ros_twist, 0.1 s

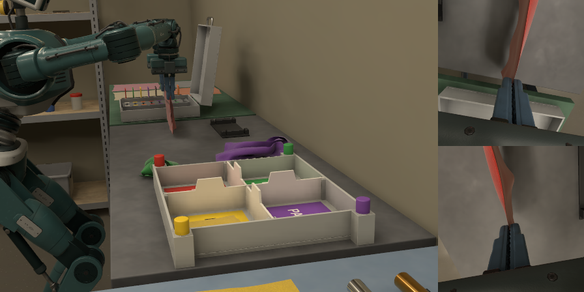R 469 -93 137, 0 2 -100, 100 0 0, 2. L 468 100 137, -1 0 -100, -100 1 1, 2. Base. Camera 304 -1761 401, 18 95 -25, 98 -20 -4

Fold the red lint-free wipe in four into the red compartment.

right_twist: {linear: {x: 0.002, y: 0.002, z: 0.006}, angular: {x: 0.00, y: 0.00, z: 0.00}}
right_gripper: {position: 0.003}
left_twist: {linear: {x: 0.000, y: 0.000, z: 0.000}, angular: {x: -0.01, y: 0.00, z: 0.03}}
left_gripper: {position: 0.000}
cmd_vel: {linear: {x: 0.000, y: 0.000}, angular: {z: 0.00}}
